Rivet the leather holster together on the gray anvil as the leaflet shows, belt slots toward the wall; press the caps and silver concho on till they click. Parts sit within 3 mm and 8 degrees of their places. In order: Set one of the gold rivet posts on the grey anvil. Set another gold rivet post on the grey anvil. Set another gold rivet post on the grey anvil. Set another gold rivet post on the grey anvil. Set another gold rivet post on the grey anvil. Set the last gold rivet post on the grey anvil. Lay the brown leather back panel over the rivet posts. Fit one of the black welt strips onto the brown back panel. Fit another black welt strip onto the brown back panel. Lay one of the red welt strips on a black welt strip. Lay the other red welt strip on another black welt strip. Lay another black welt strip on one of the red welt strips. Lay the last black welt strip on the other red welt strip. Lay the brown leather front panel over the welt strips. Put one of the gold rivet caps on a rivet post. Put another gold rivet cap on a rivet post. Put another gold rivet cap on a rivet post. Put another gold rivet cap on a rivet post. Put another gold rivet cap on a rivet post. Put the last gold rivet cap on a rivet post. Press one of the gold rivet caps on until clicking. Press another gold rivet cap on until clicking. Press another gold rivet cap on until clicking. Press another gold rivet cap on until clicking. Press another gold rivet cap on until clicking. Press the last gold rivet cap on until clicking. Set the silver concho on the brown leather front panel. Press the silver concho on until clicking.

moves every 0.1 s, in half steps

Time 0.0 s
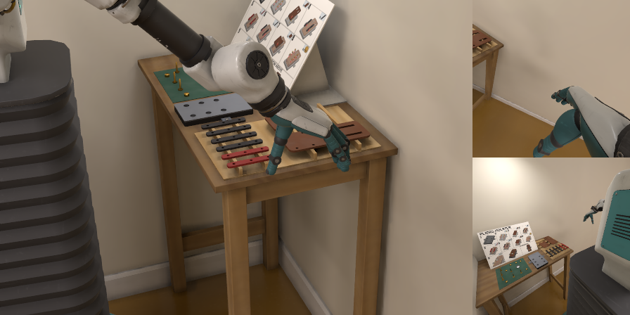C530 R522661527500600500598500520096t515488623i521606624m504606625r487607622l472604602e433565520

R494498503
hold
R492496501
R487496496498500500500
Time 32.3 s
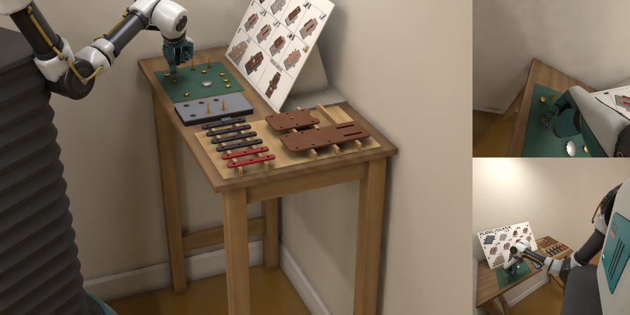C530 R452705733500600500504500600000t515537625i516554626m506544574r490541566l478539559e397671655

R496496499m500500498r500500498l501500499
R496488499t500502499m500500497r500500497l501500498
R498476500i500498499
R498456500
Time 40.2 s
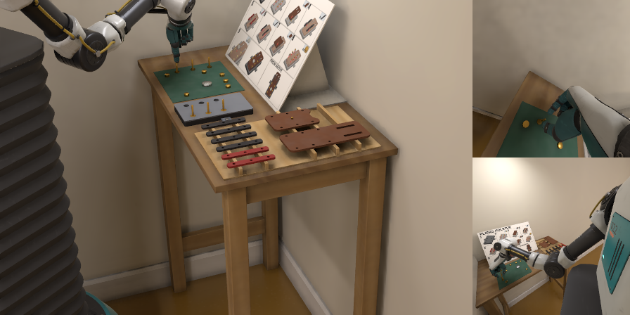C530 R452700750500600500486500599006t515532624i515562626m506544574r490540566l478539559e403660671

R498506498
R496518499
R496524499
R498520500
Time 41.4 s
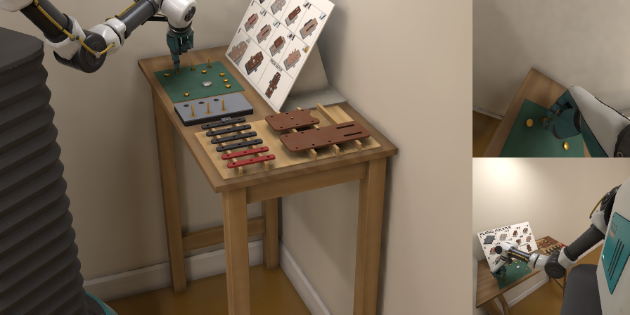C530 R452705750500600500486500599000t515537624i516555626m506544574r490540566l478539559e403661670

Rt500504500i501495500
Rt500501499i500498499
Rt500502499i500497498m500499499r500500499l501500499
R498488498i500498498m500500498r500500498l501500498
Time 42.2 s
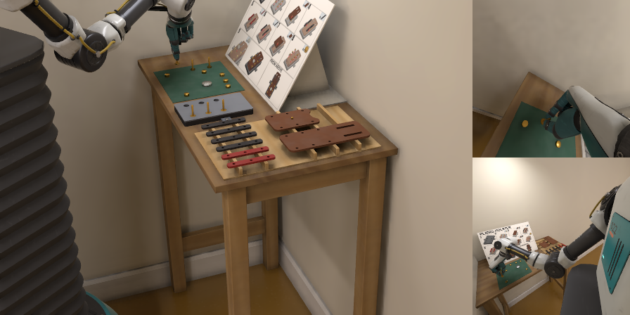C530 R453696749500600500487500599000t515535625i517551626m506544571r490540563l479539557e403660671

R535458431500506500500
R546478405500508500500
R551490396500510502500
R554496393500510502500
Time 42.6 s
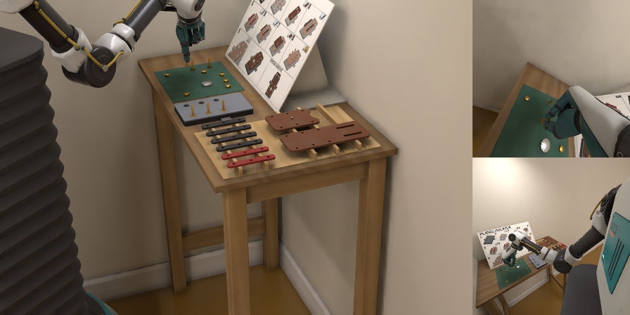C530 R462693730500600500493500600000t515535625i517551626m506544571r490540563l479539557e409665657

R555496395500508500500
R553496395498508500500
R552498393498508500500
R551498396500508500500t502504499i500502499l500501499
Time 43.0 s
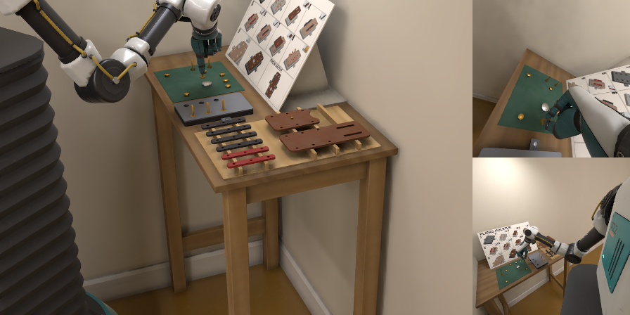C530 R473693709500600500498500600000t515535625i517552626m506544571r490540563l479539557e420666635

R549502400500508500500
R539516422500508500500
R526532449500506500500t500504499i500498499
R510536476i500497500
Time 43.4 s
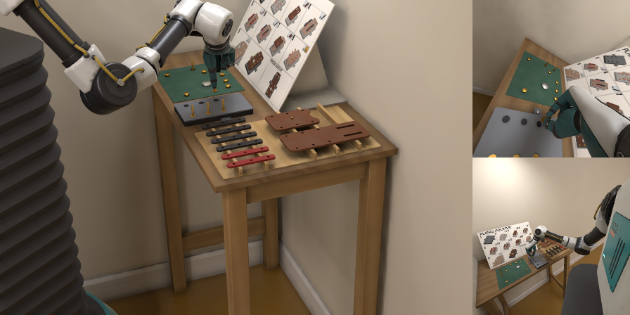C530 R481697695500600500503500600000t516538624i516555625m506544571r490540563l479540556e426662617

R503530491t500502500
R498516500
hold
hold
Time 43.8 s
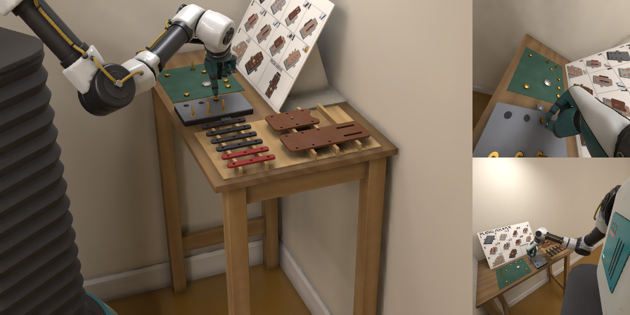C530 R481701694500600500503500600000t516537625i516554626m506544571r490540563l479540556e425663616

Rt500503499i500496499
hold
R496498501
R496502503
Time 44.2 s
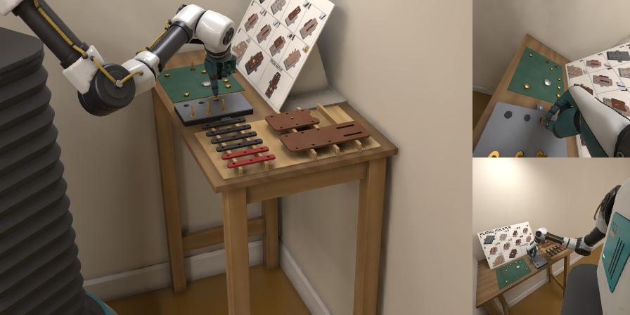C530 R481701694500600500503500600000t515537624i516554626m506544571r490540563l479540556e425663616

R496504503
R498504500
R498502500
hold
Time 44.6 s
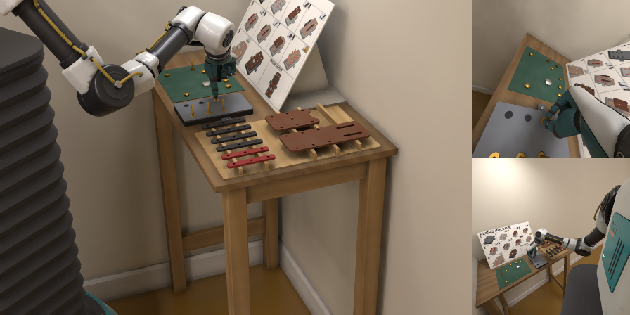C530 R481702695500600500503500600000t515537624i516554626m506544571r490540563l479540556e425663616

R498498500
hold
hold
R498498500t500502499i500498499
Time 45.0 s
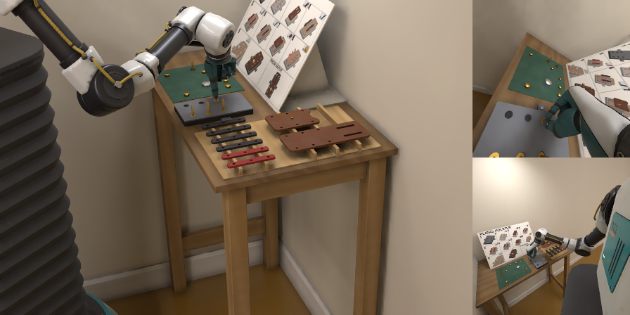C530 R481702695500600500503500600000t515537624i516554626m506544571r490540563l479540556e425663616

Rt499500500i500499500
Rt500498500i500502500
R498498500t500496500i499504500
Rt500493500i499509499m500500501r500500501l500500501
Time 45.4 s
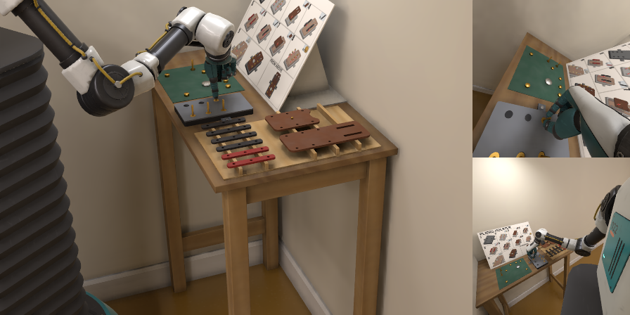C530 R481703695500600500503500600001t515534624i516557626m506544571r490540563l479540556e425663616

R498496500t500496500i499507500m500500502r500500502l500500502
R498486500t500499500m500500502
R496476503i500501500m500500502r500500502
R493464516l500499501
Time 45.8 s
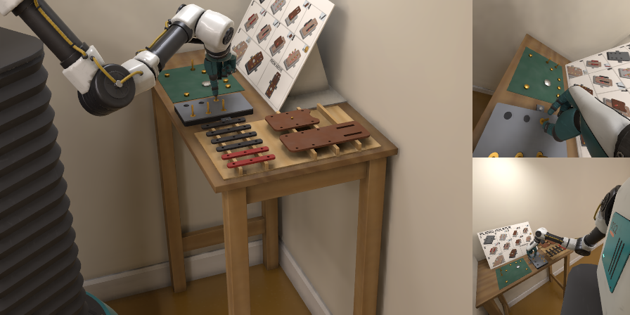C530 R481700695500600500503500600006t515532624i515562626m507544573r490540565l479540558e425663616

R487460533m500500501
R480468562
R472484586l500500501
R467494599
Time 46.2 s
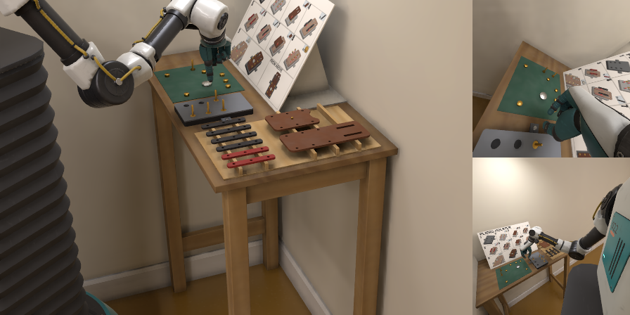C530 R477695708500600500503500600006t515532624i516562625m507544574r490540566l478539559e423665628

R465496602
R467496599
R468496597
R468496597
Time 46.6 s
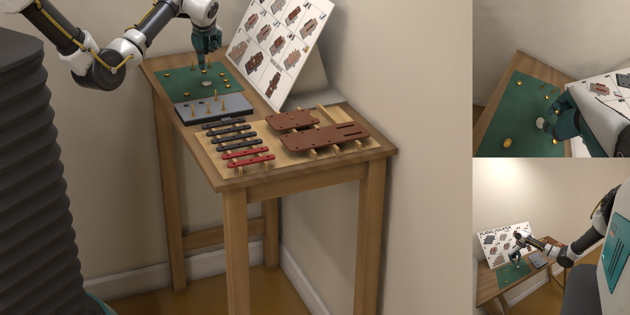C530 R471695728500600500503500600006t515532624i516562625m507544574r490540566l478539560e416665650

R467496599
R466496597
R466496595
R471504578
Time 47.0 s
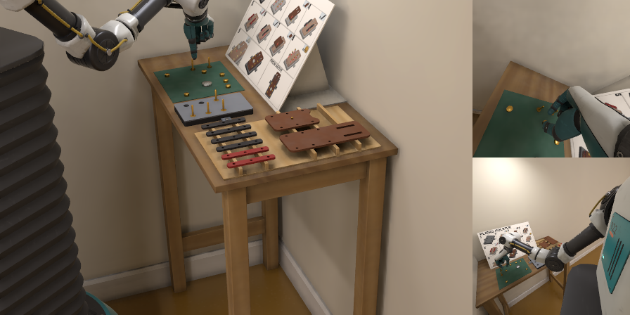C530 R465696747500600500503500600006t515532624i515562625m507544574r490540566l478539560e411659668

R478512561
R487518533
R493516516
R496512503
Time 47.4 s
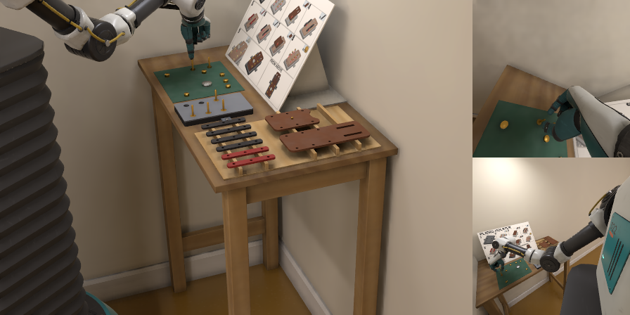C530 R463699754500600500503500600006t515532624i515562625m507544574r490540566l478539560e409655674

hold
hold
hold
R498508500
R498520498
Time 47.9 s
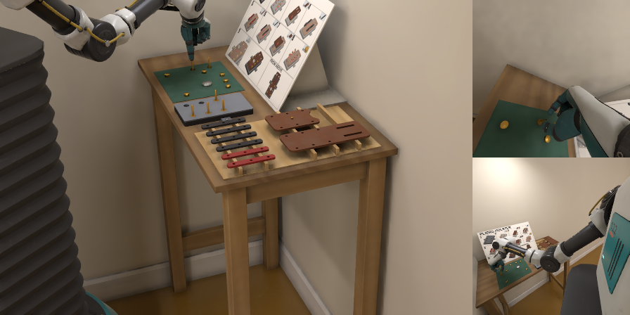C530 R463700754500600500503500600006t515532624i515562625m507544574r490540566l478539560e409656674

R498524498
R498518498
R498508498
R498502498
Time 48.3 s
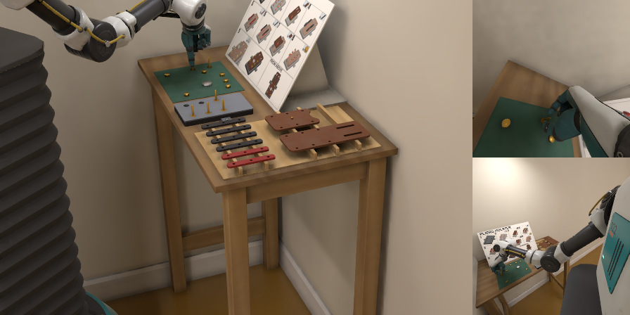C530 R463705754500600500503500600006t515532624i515562625m507544574r490540566l478539560e409656673

hold
hold
hold
Rt500505500i500495500
hold
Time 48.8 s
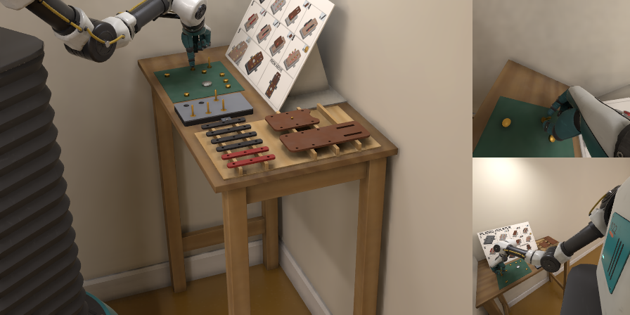C530 R463705753500600500503500600003t515534624i516560626m507544574r490540566l478539560e409656673

R498498500t500505500i501495500
Rt500505500i501495500
Rt500504500i501495500
Ri501494500
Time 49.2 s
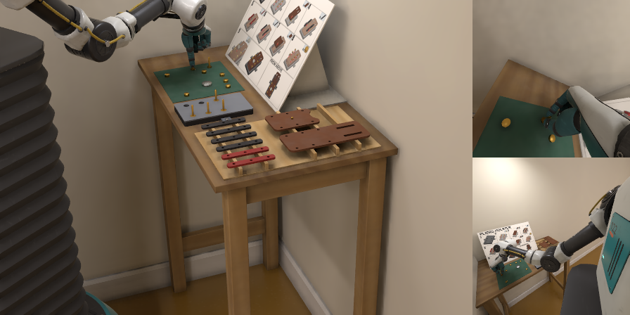C530 R464705754500600500503500600000t515538625i516555626m507544574r490540566l478539560e409656674

Rt500503499i500497499l501500499
R498496498m500500498r500500498l501500498
R498488498m500500497
R498474498r500501498l500500498
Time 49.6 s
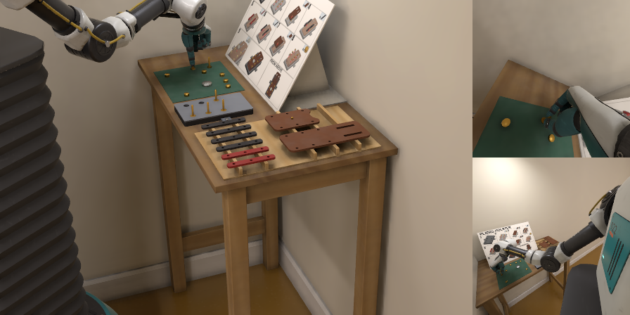C530 R464704753500600500503500600000t515538625i516555626m507544572r491540564l479539558e409656673

R498454498
R496440490
R501444459
R507458422
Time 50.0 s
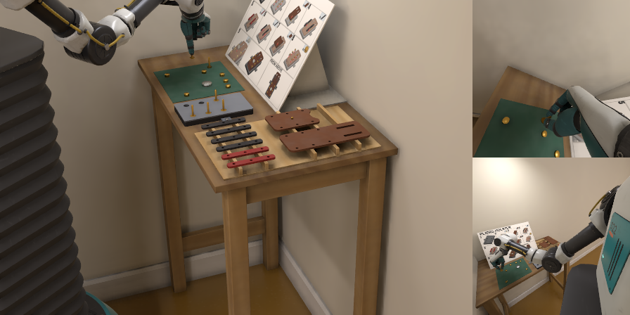C530 R464694748500600500503500600000t515538625i516555626m507544571r491541563l479539557e409657672

R514476394
R514490384
R514498382
R513498380
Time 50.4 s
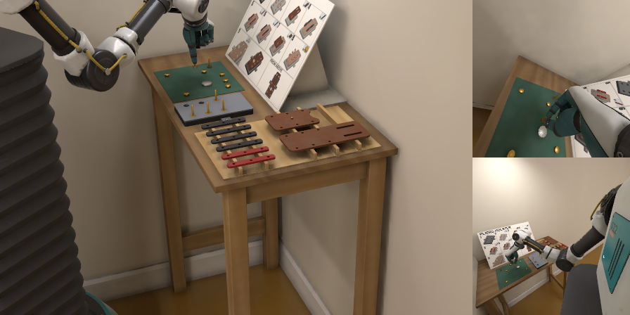C530 R467693726501600500503500600000t515538625i516555626m507544571r491541563l479539557e412666653

R514498382
R513498380
R514498382
R513502388
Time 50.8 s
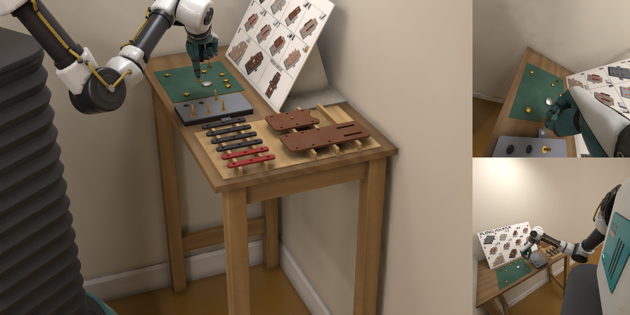C530 R470693702501600500503500600000t515538625i516555626m507544571r491541563l479539557e419668626

R509518411
R504532442
R499536474
R499530492
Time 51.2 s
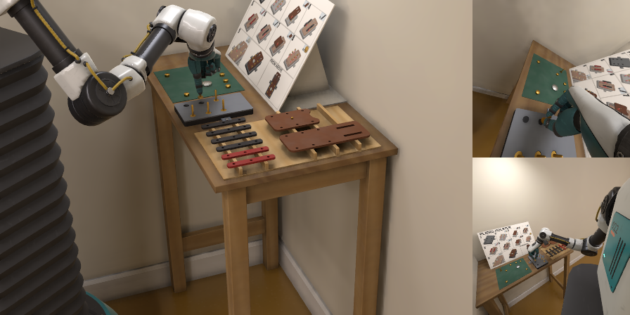C530 R471699691500600500503500600000t515538625i516555626m507544571r491541563l479539557e422664608

R498516500
hold
hold
R498498500
R498498500
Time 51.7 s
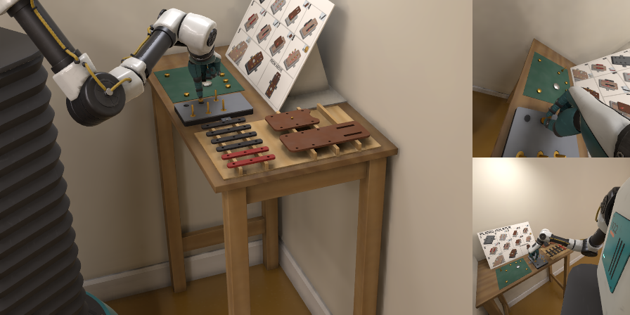C530 R471701691500600500503500600000t515538625i516555626m507544571r491541563l479539557e421664608

hold
hold
R498498502
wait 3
R498500502
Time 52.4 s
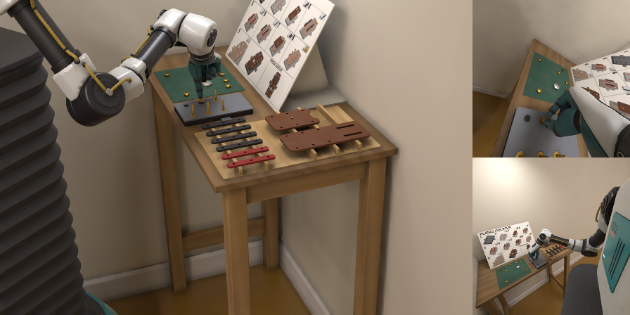C530 R471701691500600500503500600000t515538625i516555626m507544571r491541563l479539557e421664608

R500504502
R500506502
R498504502
R498502500
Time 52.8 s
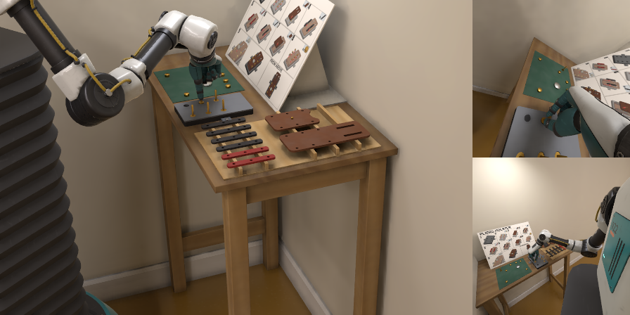C530 R471702692500600500503500600000t515538625i516555626m507544571r491541563l479539557e420665609

hold
hold
hold
Rt500502499m500500499r500500499
R498500502t500501500i500499500m500500499r500500499
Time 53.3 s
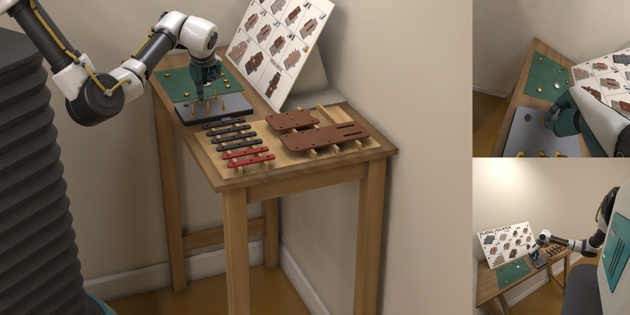C530 R471702691500600500503500600000t515538625i516555626m507544570r491541563l479539557e420665609

Rt500499500i500501500m500500501r500500501
Rt500497500i500503500m500500501r500500501
R498496500t500495500i499505500
R498494500t500494500i499507500m500500501r500500501l500500501
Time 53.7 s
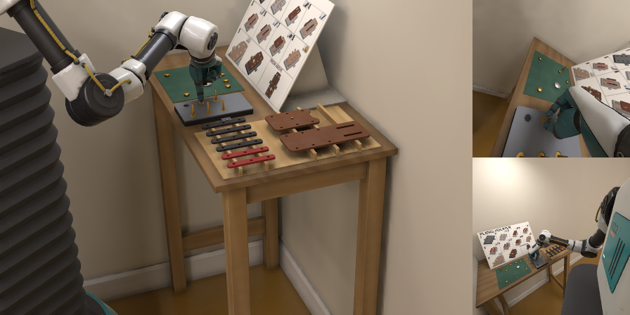C530 R471703692500600500503500600002t515534625i516559626m507544571r491541563l479539557e420665609

R498486500t500496500i499504500m500500502r500500502l500500502
R496476503500502500500
R499464516500504500500m500500502
R500458536500508500500r499499501l500500501
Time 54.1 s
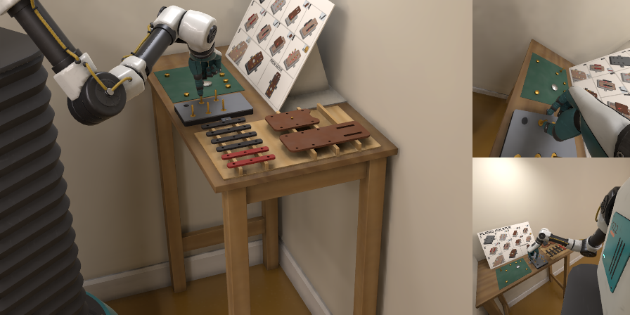C530 R471698693500600500505500600006t515531625i515562626m507544574r491541565l479539559e421664610

R502468571500512500500
R503486597500514500500
R503496611500516500500t500501500
R504496613500516500500
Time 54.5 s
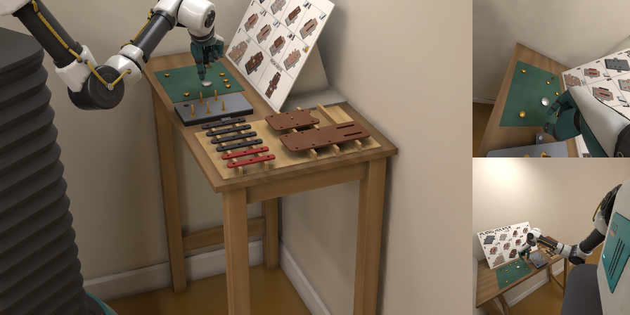C530 R473695712499600500515500599006t515532625i515562626m507544574r490540566l478539559e417668632

R503496611500516498500
R503496609500516498500
R503496611500516498500
R505496609500516498500
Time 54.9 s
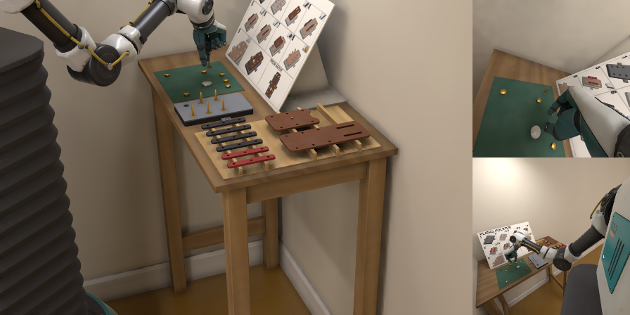C530 R474695734499600500526500597006t515532625i515562626m507544574r490540566l478539559e413664656

R503496609500516498500
R504498605500516498500
R503504589502516498500
R502512567502512498500
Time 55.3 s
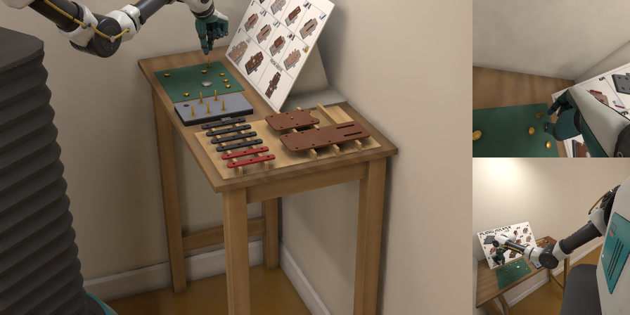C530 R475696754499600500535501594006t515532625i515562626m507544574r490540566l478539559e412653674

R500520536
R499520516500504498500
R498514502
hold
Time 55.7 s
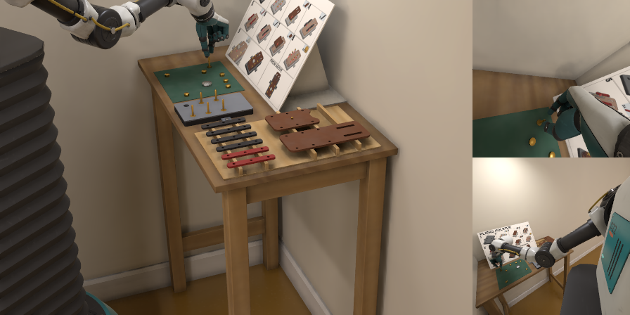C530 R476700757500600499538501593006t515532625i515562626m507544574r490540566l478539559e412650678

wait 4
R498496498
hold
hold
R497510496
R497522496
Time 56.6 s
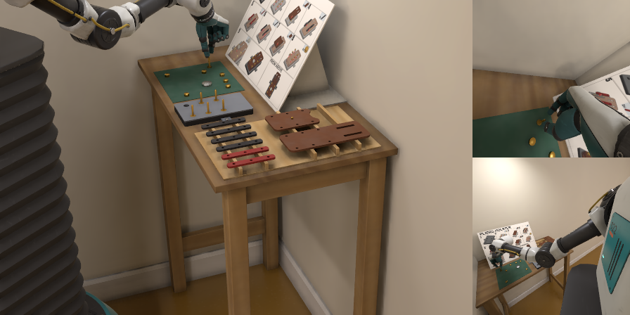C530 R476700757500600500538500593006t515532625i515562626m507544574r490540566l478539559e412650678

R495524497
R496516499
R496508499
hold
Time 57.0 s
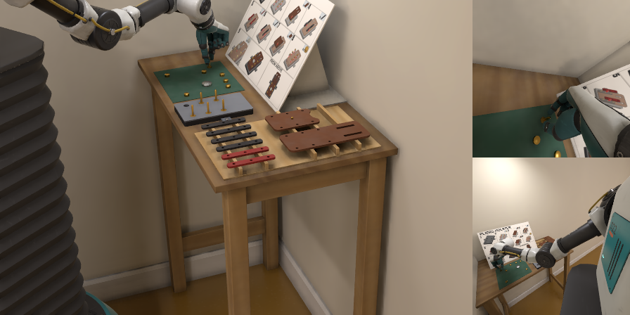C530 R475705757500600500538501593006t515532625i515562626m507544574r490540566l478539559e412650678

hold
R498496498
hold
Rt500506500i501493500
R498498500
Rt500506499i501492499
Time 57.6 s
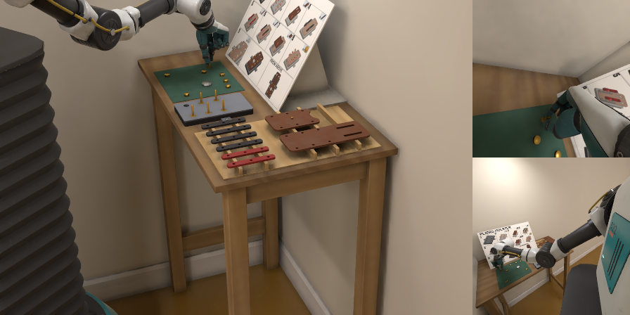C530 R475705757500600500538500593000t515536625i516557626m507544574r490540566l478539559e412650678

Rt500505500i501494499
Rt500502499i500497499
Rt501503499i501496499m500500498r500500498l501500499
Rm500500497l501500498
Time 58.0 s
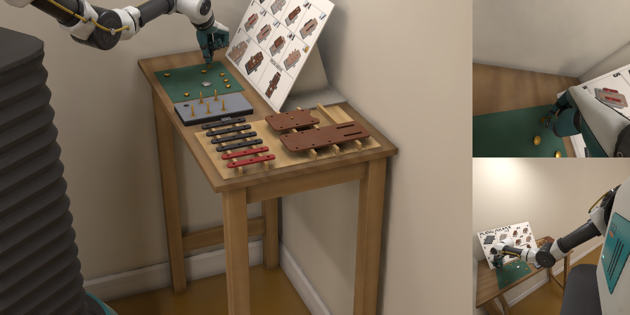C530 R476705757500600500538500593000t515537625i516554626m507544574r490540566l479539559e412650678

Rr500501498
R496492499t500503499r500501498l500500498
R496484499
R498466498
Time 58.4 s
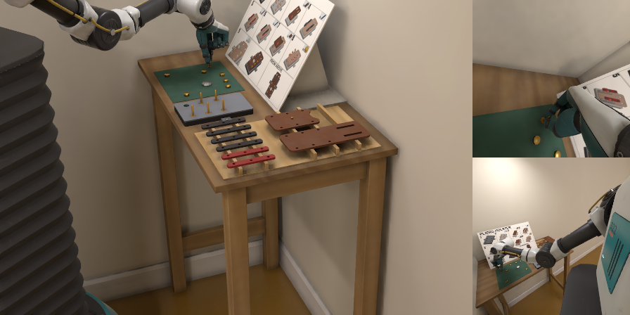C530 R475704757500600500538500593000t515538624i517554626m507544571r490541563l479539557e412650678

R498448498
R494440479502496500500
R486448446500490500500
R483464414500486500500
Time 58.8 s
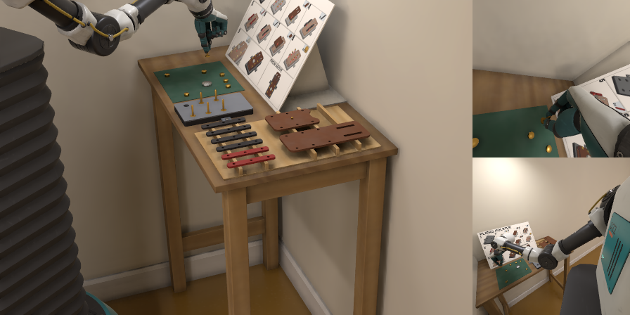C530 R475695752500600500535500594000t515538624i517554626m507544571r490541563l479539557e411654674

R480482396500484500500
R476494388500484500500
R476498386498484500500
R476498388498484502500
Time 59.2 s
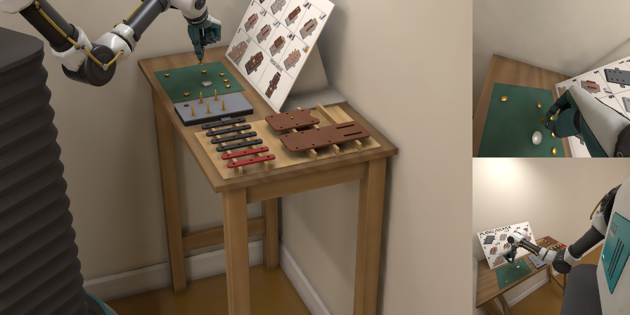C530 R470693731501600501525499597000t515538624i517554626m507544571r490541563l479539557e409666656

R476498388498484502500
R478498388500484502500
R478498386500484500500
R478500384498484500500
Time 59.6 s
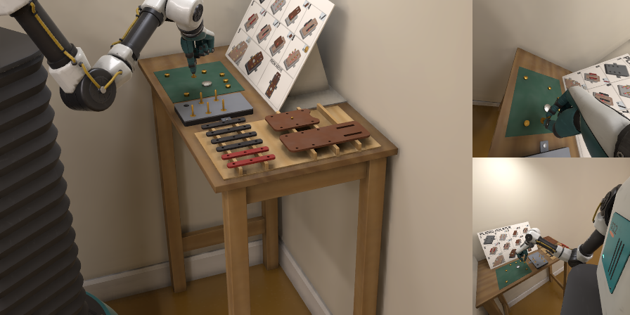C530 R466693709501600501515499599000t515538624i517554626m507544571r490541563l479539557e412671631

R476500386498484502500
R477510406500486502500
R484528432500488502500
R489538461500492502500
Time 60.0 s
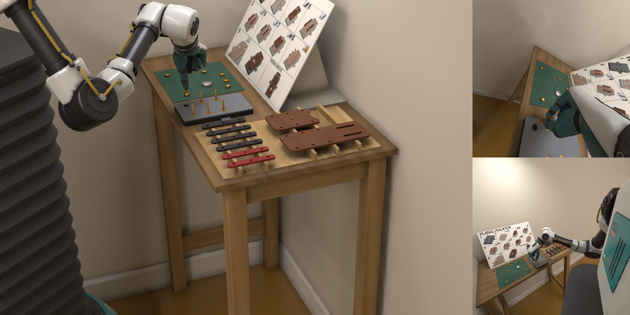C530 R462695690501600500505500600000t515538624i517554626m507544571r490541563l479539557e417665603

R496534487
R498522498
hold
hold
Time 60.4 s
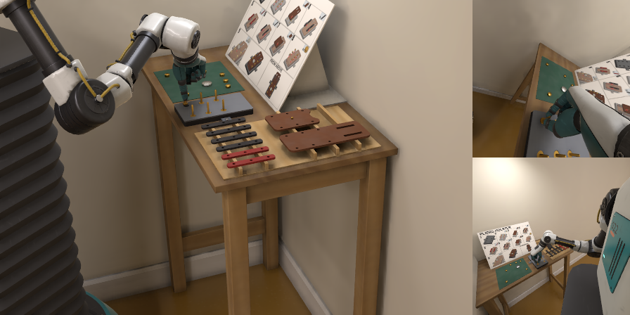C530 R461701688500600500504500600000t515538624i517554626m507544571r490541563l479539557e416665601

hold
Rt502503499i500497499m500500499
hold
R498498502
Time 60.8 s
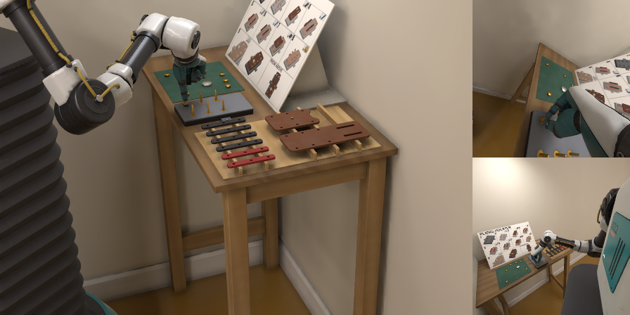C530 R462701688500600500504500600000t516537624i516554626m507544571r490541563l479539557e416665601

R501498504
hold
hold
hold
